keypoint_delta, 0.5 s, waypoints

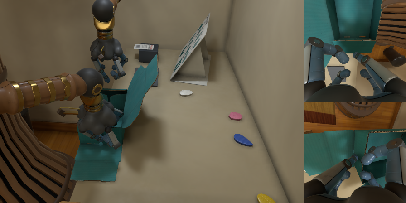R -162 646 782, 1 95 31, 71 -23 67, 15, tips 0 0 179, 35 0 132, 0 34 132, -34 0 132. L -167 547 1049, 0 100 4, -72 3 -69, 17, tips 0 3 180, 34 0 132, 0 -34 132, -34 0 132. Base. Camera 689, 2 53 85, 100 -3 0

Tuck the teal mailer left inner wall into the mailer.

R501511500493501494500500501t500500499i504498507m495505509r500500500 L503529588499474408493493399t500499499i500500500m500500500r500500500 B500500500
